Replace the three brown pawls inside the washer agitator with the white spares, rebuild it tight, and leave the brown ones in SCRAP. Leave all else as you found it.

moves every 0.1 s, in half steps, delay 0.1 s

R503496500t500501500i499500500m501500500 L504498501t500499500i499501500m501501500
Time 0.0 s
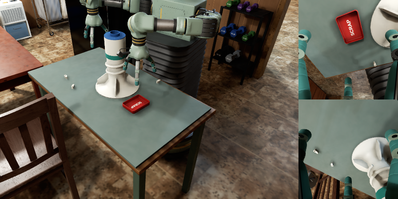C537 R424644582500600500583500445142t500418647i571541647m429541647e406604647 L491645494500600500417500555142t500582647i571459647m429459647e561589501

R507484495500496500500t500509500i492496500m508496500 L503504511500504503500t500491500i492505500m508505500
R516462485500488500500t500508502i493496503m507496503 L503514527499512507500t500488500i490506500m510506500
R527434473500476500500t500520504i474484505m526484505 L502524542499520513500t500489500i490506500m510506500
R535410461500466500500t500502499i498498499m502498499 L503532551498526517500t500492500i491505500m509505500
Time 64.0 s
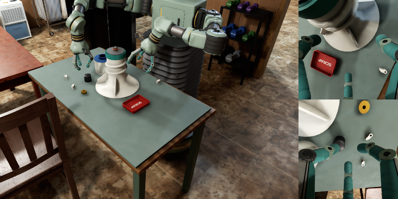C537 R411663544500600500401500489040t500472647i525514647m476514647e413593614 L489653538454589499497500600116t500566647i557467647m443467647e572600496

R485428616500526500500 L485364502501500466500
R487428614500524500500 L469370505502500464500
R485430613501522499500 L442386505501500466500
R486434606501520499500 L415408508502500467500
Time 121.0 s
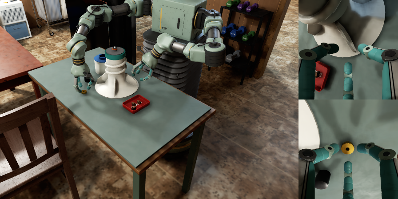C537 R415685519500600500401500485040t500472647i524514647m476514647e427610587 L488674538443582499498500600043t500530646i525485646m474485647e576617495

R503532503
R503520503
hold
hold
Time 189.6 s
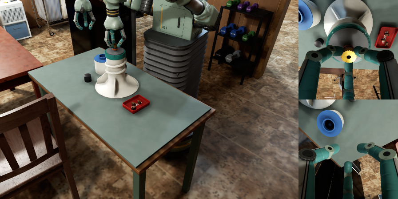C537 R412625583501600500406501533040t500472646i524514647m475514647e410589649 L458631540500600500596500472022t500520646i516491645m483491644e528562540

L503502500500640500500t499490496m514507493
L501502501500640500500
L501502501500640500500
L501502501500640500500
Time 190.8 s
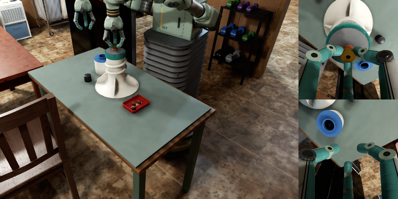C537 R412625583501600500406501533040t500472646i524514647m475514647e410589649 L458631540500600500413500451022t500519645i517491645m484490644e528566536

L501502501501640499500
L503502503501640499500
L503502503501642499500
L503502503500642500500
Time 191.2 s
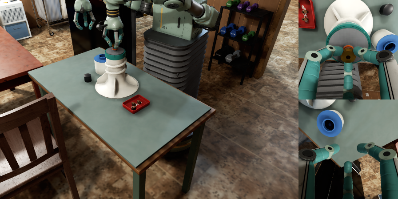C537 R412625583501600500406501533040t500472646i524514647m475514647e410589649 L458631540500600500404500527022t500519645i516490645m483490644e528568535

L503502503500642500500
L503502503500640500500
L503502503500640500500
L503502503501640499500
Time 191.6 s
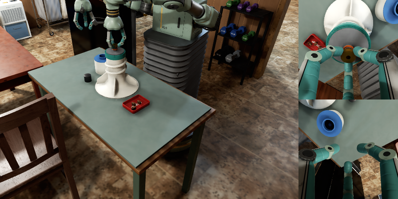C537 R412625583501600500406501533040t500472646i524514647m475514647e410589649 L458631540500600500451500587022t500519645i516490645m483491644e528568534

L503502503501640499500
L503502503501640499500t499491496i489507494m514508492
L503502503500640500500
L504502501500640500500
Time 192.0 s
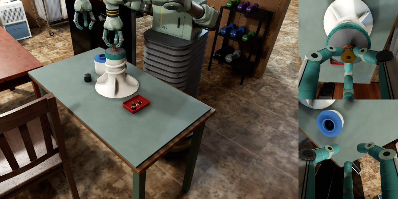C537 R412625583501600500406501533040t500472646i524514647m475514647e410589649 L458631540500600500526500596022t500519645i516490645m483491644e528569534

L504502501500618500500t499491496i490507495
L503502500500576500500
hold
hold
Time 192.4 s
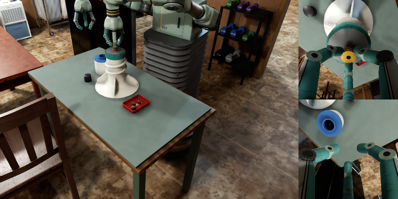C537 R412625583501600500406501533040t500472646i524514647m475514647e410589649 L458631540500600500581500559022t500519645i516491645m483491644e528569533

hold
hold
L503498500
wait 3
L504498501
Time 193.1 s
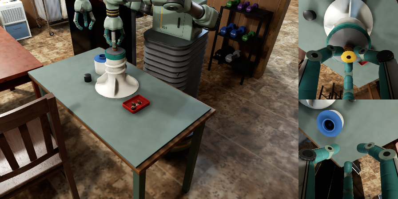C537 R412625583501600500406501533040t500472646i524514647m475514647e410589649 L458631540500600500584500555022t500520645i516491645m483491644e528569533

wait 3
Lt499491496i490506496m513507494
Lt500495498i495503498m507503497
Lt500501500i500500499m500501500
Lt500502500i501499500m499499500
Lt500503500i502499500m498499500
Lt500503500i503498500m497498500
Lt500503500
Lt500503500i503498500
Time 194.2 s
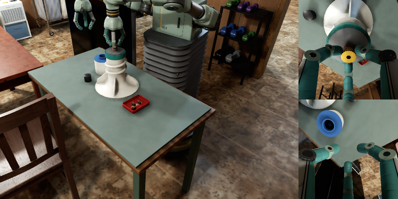C537 R412625583501600500406501533040t500472646i524514647m475514647e410589649 L458631540500600500584500555029t500523646i519489645m480489645e528569533

Lt500503501i503498501m498499501
R514494491500494500500 Li503498501m498498501
R530492476500484500500 Lt500502501i503498501m497498502
R546488461500470500500 L503486500t500503500i504498501m496497501
R558486450500460500500 L503470500t500503500
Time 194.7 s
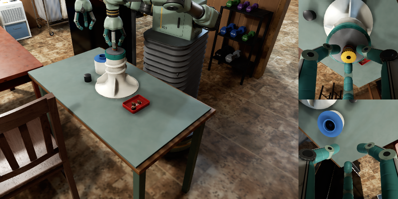C537 R413624581501600500405501530040t500472646i524514647m475514647e410589647 L458631540500600500584500555037t500527647i523487646m478487646e528569533

R561484447500456500500 L511448499500496503500
R559484448499454501500 L526432501502490507500i501499500
R555484453499452501500 L552432498502480513500
R554486454499452501500 L583448494502472518500
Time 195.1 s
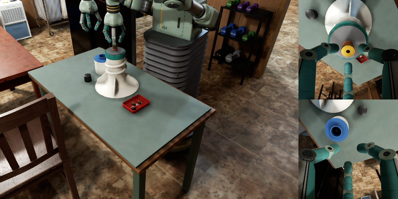C537 R422623573501600500400501507040t500472646i524514647m475514647e411586638 L458625540499600500583501556043t500530647i525486647m474485646e530566534

R553486456500452500500 L603476490503466521500
R550488456500452500500 L608502490504462522500
R549488458500452500500 L597532493506462524500
R546488458500452500500 L578554497508462524500
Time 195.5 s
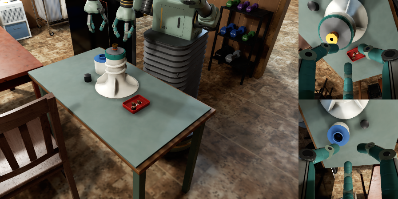C537 R430621565500600500402500480040t500472646i524514647m475514647e414582630 L472619538488599500571509570043t500530647i526485646m474485646e549560523

R544488459499452499500 L558572498510462525500
R544488459499452499500 L543580500511462523500
R547488459500452500500 L531586501511462523500
R549486458500452500500e524490443 L523590502514462523500
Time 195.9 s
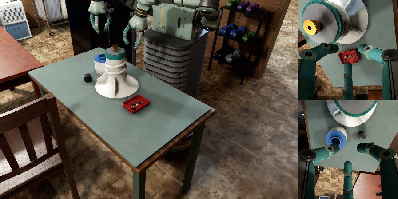C537 R437619559500600500411500454040t500472646i524514647m475514647e417580623 L483630538474597500553514584043t500530647i526485646m474485646e563567512

R550486456500452500500 L518592500516462525500
R550488456500452500500 L516594501516464525500
R551492455500452500500 L514596502517464523500
R555494453499452501500 L513598504517466523500
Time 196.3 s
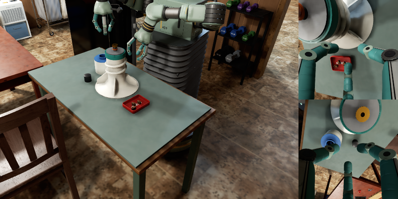C537 R445617551500600500427501431040t500472646i524514647m475514647e421577614 L485645537461592500532513594043t500530647i526485646m474485646e569579505

R557502451500452500500 L513604504520466523500
R558516450499454501500 L514610502520468523500
R547532459500462500500 L513604501518472522500
R532544473499472499500 L511588502514478518500
